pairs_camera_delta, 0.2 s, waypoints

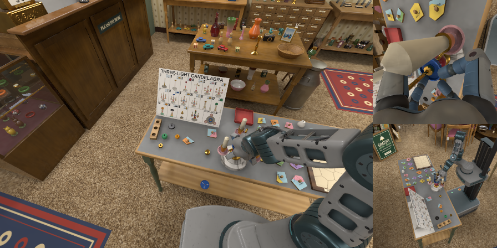R 252 114 754, 11 22 97, -83 55 -3, 46, tips 0 -44 158, 21 0 125, 0 21 124, -36 0 158. Base. Head 8 50. Camera 789, 0 -64 -77

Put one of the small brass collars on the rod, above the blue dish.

position x=+0 y=-2 z=-4 rotation rx=+0.1 ry=-0.5 rz=-0.5 grip=+1 thumb thumb_x=+0 thumb_y=+0 thumb_z=-1 index index_x=-1 index_y=+0 index_z=+1 middle middle_x=+0 middle_y=+0 middle_z=+0 ring ring_x=-15 ring_y=+0 ring_z=+1 | base forward=-1 left=+0 turn_left=+0.0 | head pan=-0.1 tilt=+0.0
